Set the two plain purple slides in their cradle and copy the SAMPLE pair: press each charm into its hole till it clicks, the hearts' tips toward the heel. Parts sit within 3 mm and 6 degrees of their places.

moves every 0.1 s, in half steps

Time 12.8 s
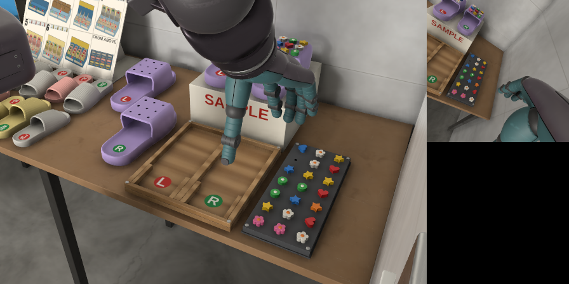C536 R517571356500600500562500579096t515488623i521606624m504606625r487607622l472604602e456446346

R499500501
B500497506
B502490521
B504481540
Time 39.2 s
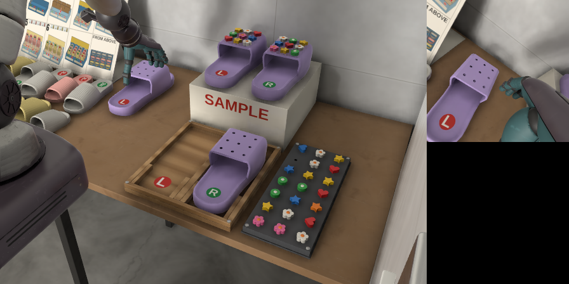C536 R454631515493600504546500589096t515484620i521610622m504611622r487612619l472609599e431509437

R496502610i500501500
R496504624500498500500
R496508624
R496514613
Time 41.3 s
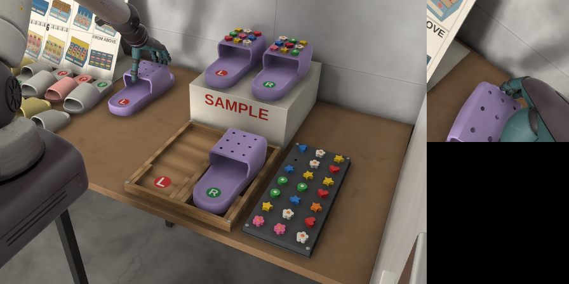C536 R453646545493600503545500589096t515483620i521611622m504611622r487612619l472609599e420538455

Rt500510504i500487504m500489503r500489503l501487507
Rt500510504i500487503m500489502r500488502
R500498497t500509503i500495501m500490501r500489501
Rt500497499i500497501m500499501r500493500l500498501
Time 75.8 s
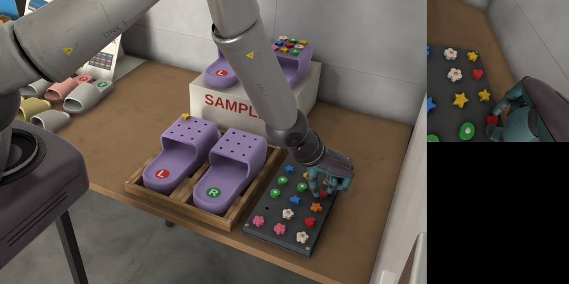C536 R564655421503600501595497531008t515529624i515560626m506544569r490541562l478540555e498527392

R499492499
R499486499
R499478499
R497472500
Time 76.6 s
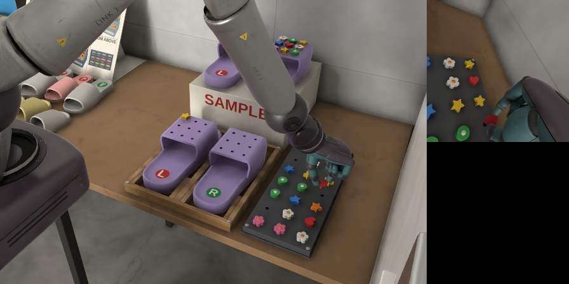C536 R562646422503600501595496531008t515529624i515560626m506544569r490541561l478540555e493520393

R423414553
R409416561
R399430567
R393446573499502501500
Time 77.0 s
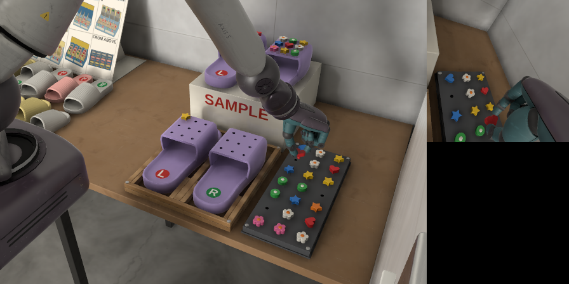C536 R549633432504600502595496531008t515529624i515560626m506544569r490541561l478540555e479507403

R387468578
R384482581
R384492581
R383496579
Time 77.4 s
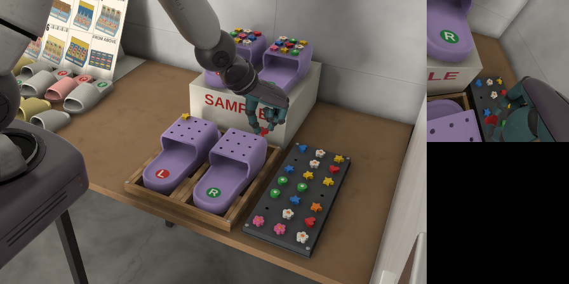C536 R530629445503600501595497530008t515529624i515560626m506544569r490541561l478540555e460502418

R384498581
R383498579
R388498577
R396500570
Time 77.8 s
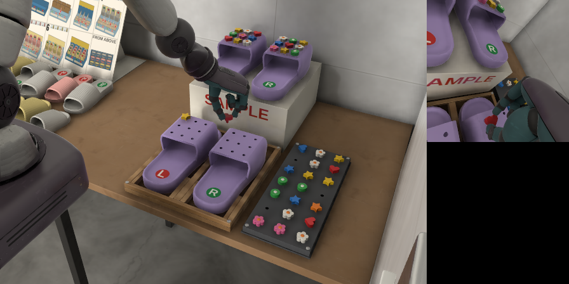C536 R511629458503600501595497530008t515529624i515560626m506544569r490541561l478540555e438504431

R423512553
R449522534
R478522515
hold
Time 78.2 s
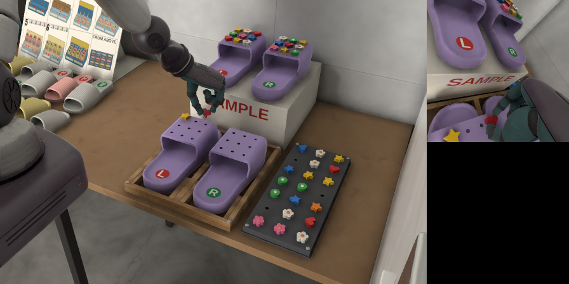C536 R500631465503600501595497530008t515529624i515560626m506544569r490541561l478540555e424509438

Rt502505499m500500499r500501499
hold
hold
hold
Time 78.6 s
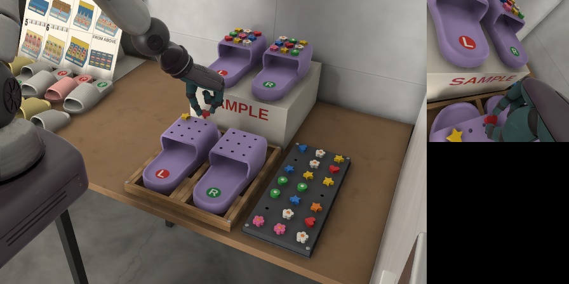C536 R500632466503600501595497530008t516529624i515560626m506544568r490542561l478540555e424509438

hold
R503500497t499505499
hold
hold
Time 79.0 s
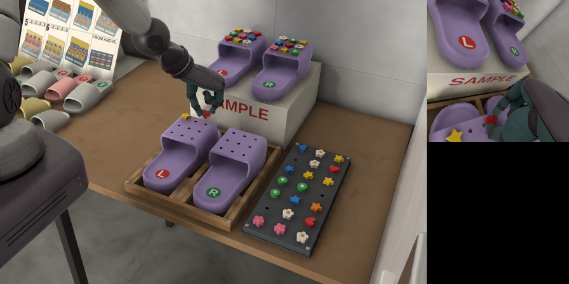C536 R500632466503600501595497530008t515529624i515560626m506544568r490542561l478540555e425509438

hold
R502504496501498499500e516498496
R502510496e526496495
R502514496e530498497
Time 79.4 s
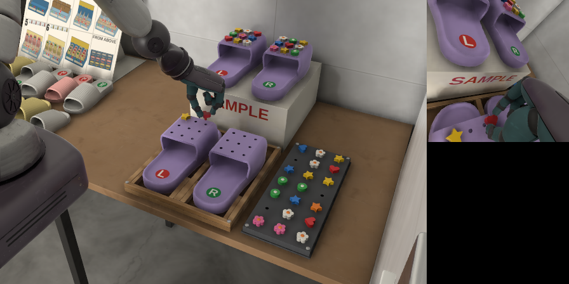C536 R500633466503600501595496531008t515529624i515560626m506544568r490542561l478540555e427509438

R502516496500498500500
R500516497
R500516497
R500514497
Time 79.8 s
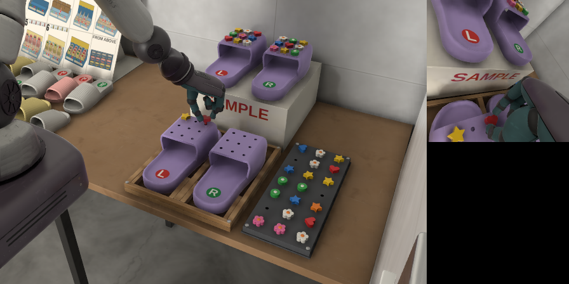C536 R500635466503600501595496532008t515529624i515560626m506544568r490542561l478540555e431509438

R500512497
R500510497
R500508497
R501506499
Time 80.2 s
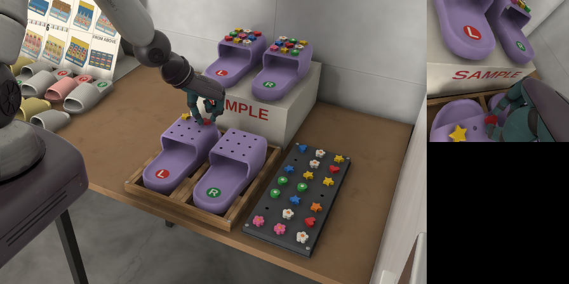C536 R500638466503600501595496532008t515529624i515560626m506544568r490542561l478540555e432510438

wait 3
Rt501503500i501496499
Rt500501500i500499500
Rt500499500i500501500
Rt500497500i499503500
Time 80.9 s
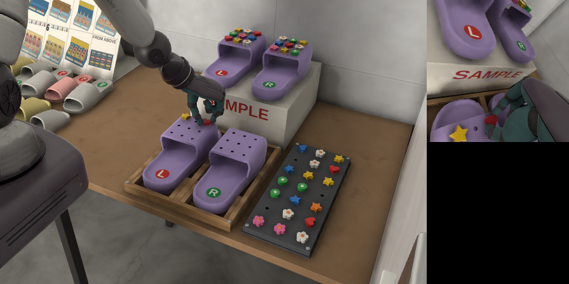C536 R500638466503600501595496532009t515528625i515561626m506544568r490542561l478540555e433511439

Rt500495500i499505500
Rt500494499i499509499m500500502r500500502l500500502
Rt500499500i500506500m500499503r500498503l501499503
Rt500501500m500499504r500498503
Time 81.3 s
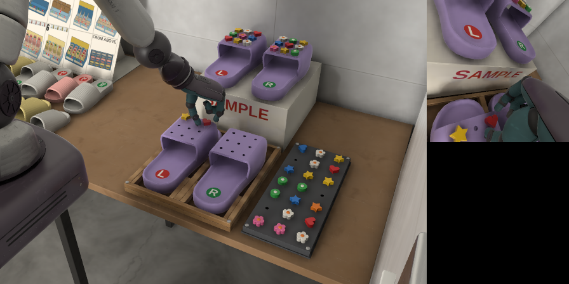C536 R500638466503600501595496532018t515523624i515568625m506544570r490541562l478540557e433511439

Rm500499503r500499503l501499502
R500498497m500500502l500500502
Rm500501502
Rr500500501
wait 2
R500492497
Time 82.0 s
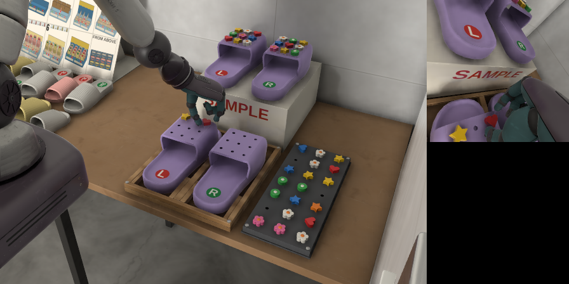C536 R500638466503600501595496532016t515525625i515569626m506544574r491540566l479539560e433511439

R500484497t500499500i500501500
R503468497
R513458493
R543462484
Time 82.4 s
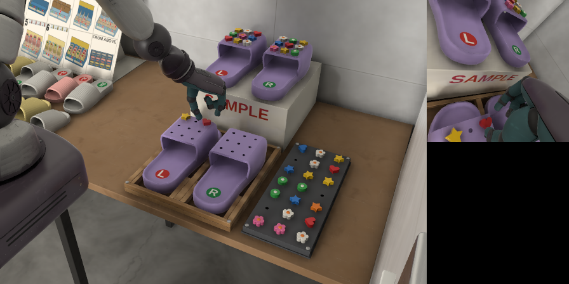C536 R501633465504600501595496532018t515524625i515570626m506544574r491540566l479539560e430508437

R579474473500498500500
R612488464500496500500
R630498458500494500500
R637506457500494500500
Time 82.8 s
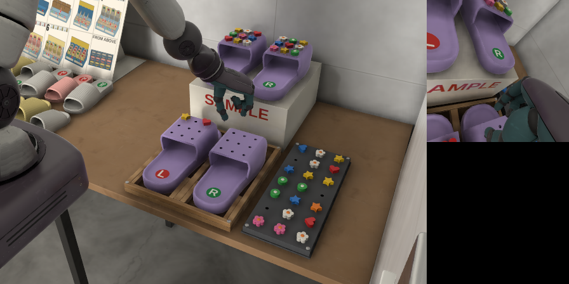C536 R516631461503600501594497534018t515524625i515570626m506544574r491540566l479539560e445506431

R637516457500494500500
R634528456501494499500
R630540458503494500500
R627550458503494500500
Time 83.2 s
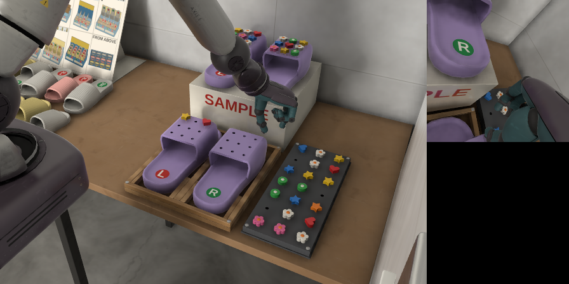C536 R541636453503600501593497537018t515524625i515570626m506544574r491540566l479539560e468511421

R624558460
R616560463501496499500
R603560467501496499500
R573556476
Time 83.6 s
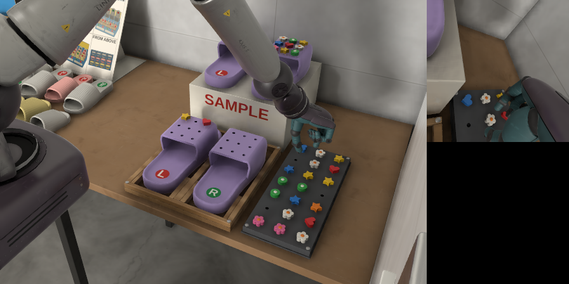C536 R560646447503600501592497540018t515524625i515570626m506544574r491540566l479539560e487522412

R543550484
R516536493
hold
hold
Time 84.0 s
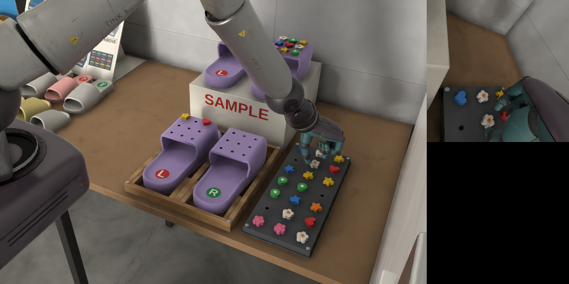C536 R564652446503600501592497540018t515524625i515570626m506544574r491540566l479539560e493529409

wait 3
R497498500
R496498501
hold
hold
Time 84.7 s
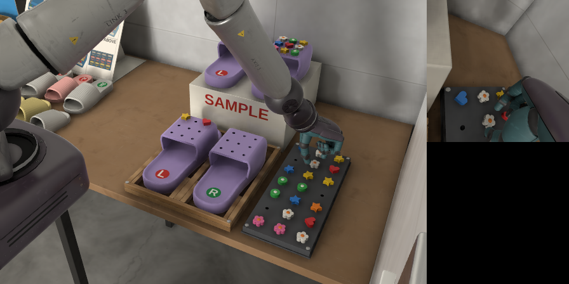C536 R564652446503600502592496540018t515524625i515570626m506544574r491540566l479539560e493529409

hold
R497504500
R497510500
R497514500
R499514499
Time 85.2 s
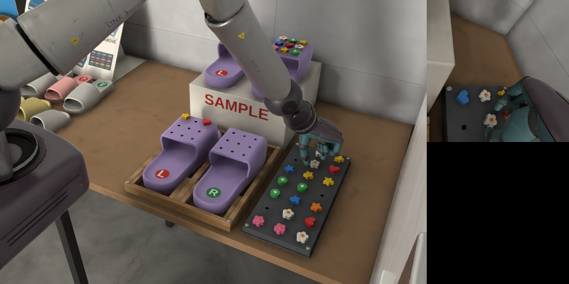C536 R564653446503600502592496540018t515524625i515570626m506544574r491540566l479539560e493530410

R499510499
R499508499
hold
hold
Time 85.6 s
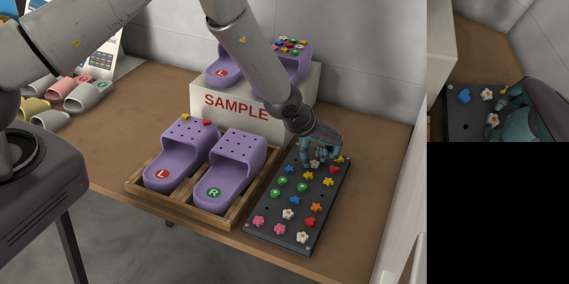C536 R564655446503600502592496540018t515524625i515570626m506544574r491540566l479539560e494531410

Rt500506500i500493500
hold
Ri500492500
Rt500506500i501492500
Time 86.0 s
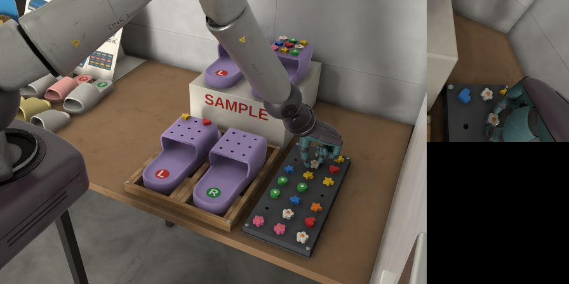C536 R564655446503600502592496540011t515528625i515563626m506544574r491540566l479539560e494531410

Rt500503500
Rt500505499i501494498m500500499r499500499l500500499
R497502497t500505498m500500497r500501498l500500498
R497502497r500500497l500500497
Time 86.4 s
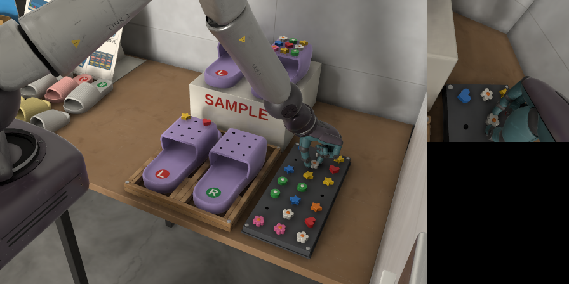C536 R564655446503600502592496540010t515528625i516561626m506544572r490540564l479539558e494531410

Rm500500497r500500497
Rm500500497r500500497l500501498
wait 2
R499494499
R499486499
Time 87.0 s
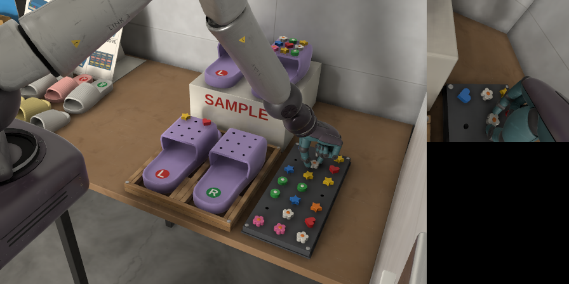C536 R564655446503600502592496540009t515528624i516561626m507544569r490540561l478540556e494531410

R499480499
R497472500500498500500
R493462501
R486448502500494500500
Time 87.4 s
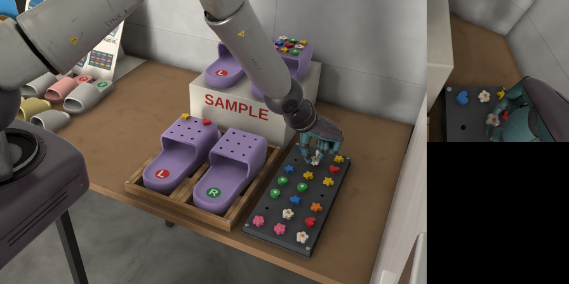C536 R564652446503600501591496540009t515528624i516561626m507544569r490540561l478540556e493528409

R464432509500482500500
R441420516500470500500
R419414524500460500500
R404416529500456500500
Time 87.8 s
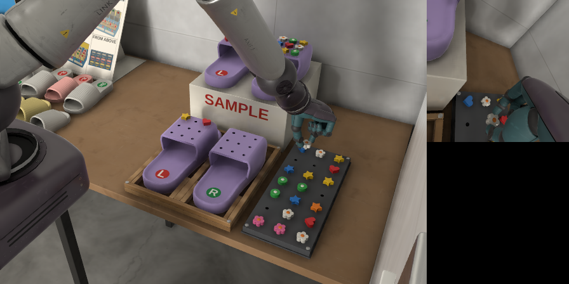C536 R556640449503600502585496552009t515528624i516561626m507544569r490540561l478540556e489518402

R391430533500454500500
R384446537500452500500
R376464540500452500500
R371478541501452501500
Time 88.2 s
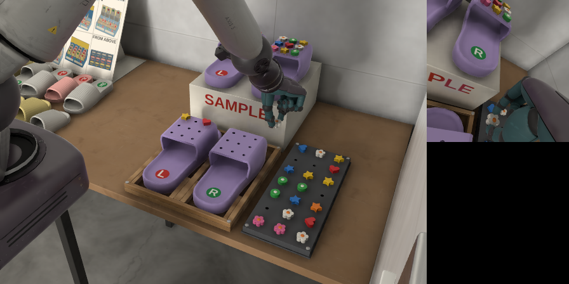C536 R538630455503600502568496573009t515528624i516561626m507544569r490540561l478540556e485508391

R366490541500452503500
R366496541500452503500t501505499m500500499r500501499l501500499
R364500542500452503500
R366500541501454501500
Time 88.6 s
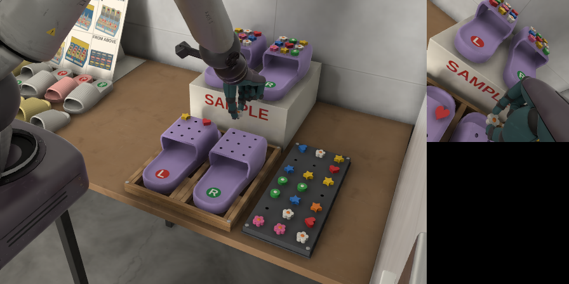C536 R518629461502600502549497587009t515528624i516561626m507544569r490541561l479540555e484506387

R370498539500456500500
R383500536500460500500
R413512527500470500500
R444522516501482501500
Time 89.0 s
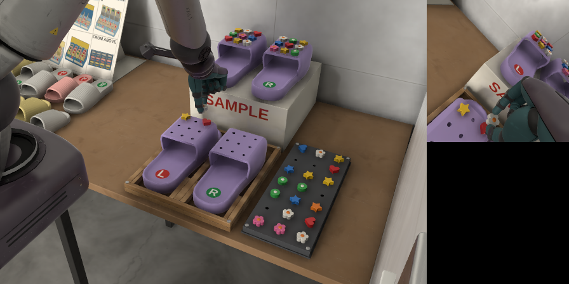C536 R498629468502600503526497597009t515528624i516561626m507544568r490541560l479540555e483506389

R473522506501490501500
hold
hold
hold
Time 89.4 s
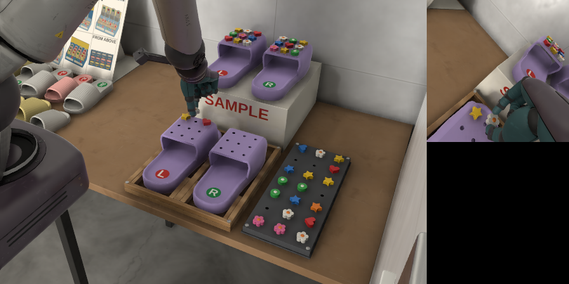C536 R493632469501600503520497598009t515528624i516561626m507544568r490541560l479540555e485508390

hold
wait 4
R501506499
R503510497
R503516497
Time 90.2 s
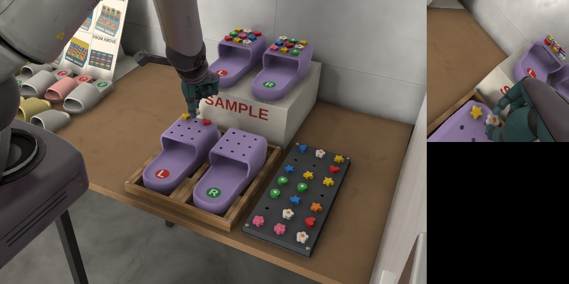C536 R493633469501600503520497598009t515528624i516561626m507544568r490541560l479540555e486509390

R500516497
R499516499
R499514499
R499514499
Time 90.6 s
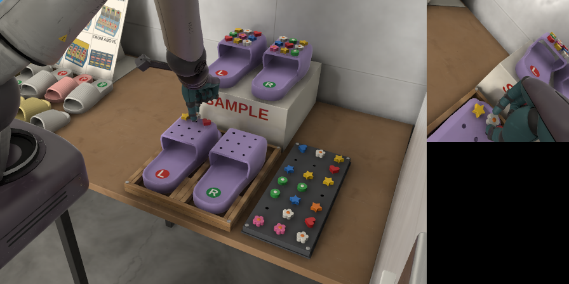C536 R493636469501600503520497598009t515528624i516561626m507544568r490541560l479540555e487511391

R499514499
R499512499
R499508499
R499504499
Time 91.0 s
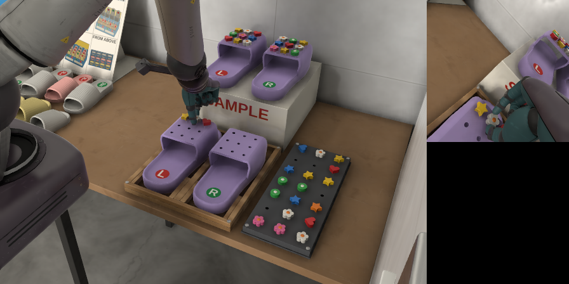C536 R493638469501600503520497598009t515528624i516561626m507544568r490541560l479540555e488513392

hold
hold
hold
Rt501502499i500498499
Rt501500500i500500501
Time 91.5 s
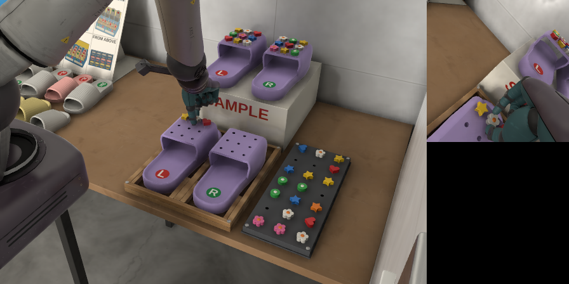C536 R493638469501600503520497598010t516528624i516561626m507544568r490541560l479540555e488513392

Rt500498500i500502500
Rt500496500i500504500
Rt499494500i499509499m500500502r500500501l500500501
Rt499496500i499507499r500499503l500500502
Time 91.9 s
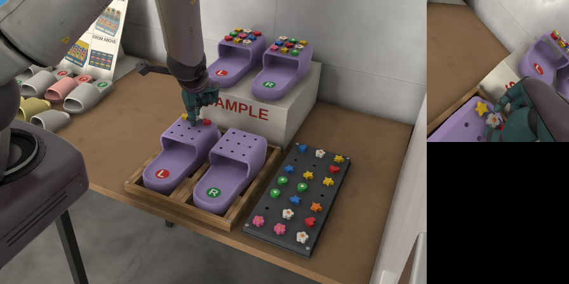C536 R493638469501600503520497598018t515523624i515568626m507544569r491541561l479540555e488513392

Rt499500500m500500502r500499504
Rm500500502r500499504l500500502
Rm500500502l500500502
Rt500501500m500500502
Rm499500502r499500501l500499501
Ri500499500l500499501
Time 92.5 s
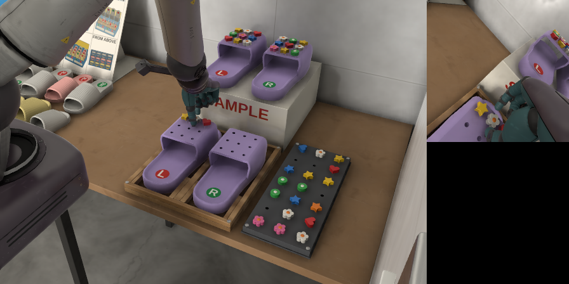C536 R493638469501600503520497598018t515524624i515570625m507544572r491540565l479540558e488513392

Rm500500502
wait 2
R499492499
R500484497
R502468496
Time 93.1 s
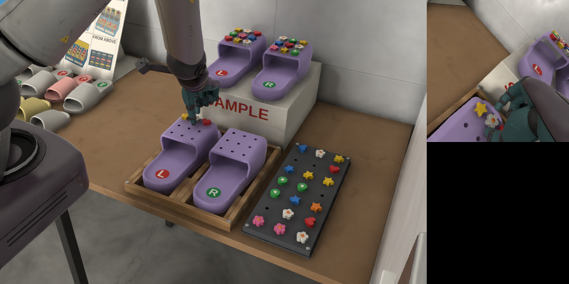C536 R493637469501600503520497598017t515524624i515569625m507544574r490540566l478539559e488512392

R507458490500502500500
R532462473t500505499i500496499m500500499r500501499
R561474451500504500500t501500500i500501500m499500500r500501500
R590486432t500504500i500497500
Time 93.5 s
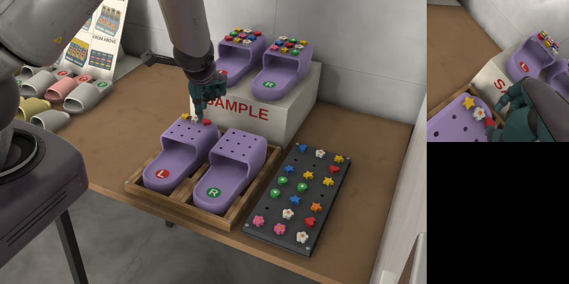C536 R499631464501600503521497598015t515526624i515568625m506544574r490540566l478539559e487509385

R606494420500504500500t500498501i500501501m500500501r500500501
R612498415500504500500
R613502413500504500500t500498500
R612510415500504500500
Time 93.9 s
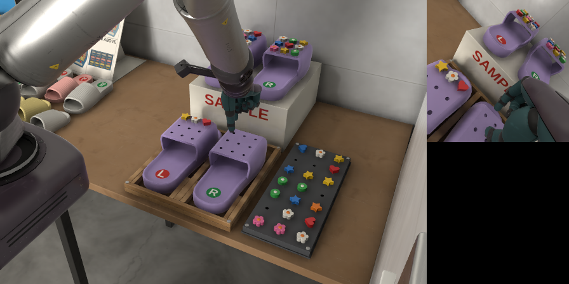C536 R518631451501600503523497597016t515525625i515569626m506544574r490540566l478539559e493516366

R609520415500504500500e526564405
R603542420500506500500e527574420
R596560424e529584434
R581578435501504499500
